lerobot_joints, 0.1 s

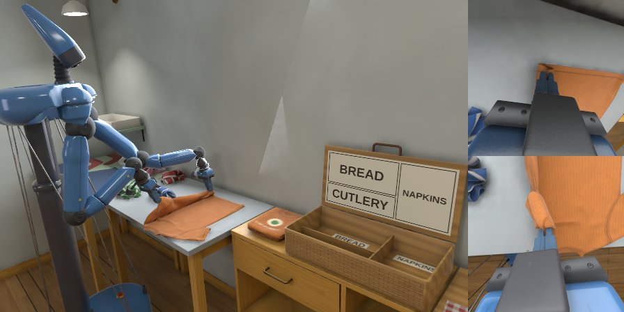R joints -23 -20 142 -1 -98 -7, 350 -103 920, 38 15 -91, 49 -87 6, 3. L joints -14 37 61 0 -86 38, 670 70 853, 18 -5 -98, 40 -91 12, 4. Torso joints 674. Base. Camera 213 -1698 1547, 32 91 -27, 93 -35 -7
{"right_j1.pos": -23.0, "right_j2.pos": -19.6, "right_j3.pos": 142.1, "right_j4.pos": -0.6, "right_j5.pos": -98.3, "right_j6.pos": -7.2, "right_grip.pos": 4, "left_j1.pos": -13.7, "left_j2.pos": 36.5, "left_j3.pos": 60.7, "left_j4.pos": 0.3, "left_j5.pos": -86.3, "left_j6.pos": 37.8, "left_grip.pos": 4, "t1.pos": 674.3, "forward.pos": 0.0, "left.pos": 0.0, "turn_left.pos": 0.0}

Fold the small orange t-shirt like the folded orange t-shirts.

{"right_j1.pos": -16.6, "right_j2.pos": -18.1, "right_j3.pos": 139.3, "right_j4.pos": 0.1, "right_j5.pos": -99.6, "right_j6.pos": -18.7, "right_grip.pos": 2, "left_j1.pos": -15.3, "left_j2.pos": 38.8, "left_j3.pos": 55.8, "left_j4.pos": -1.8, "left_j5.pos": -84.9, "left_j6.pos": 39.1, "left_grip.pos": 0, "t1.pos": 674.3, "forward.pos": 0.1, "left.pos": 0.0, "turn_left.pos": 0.0}
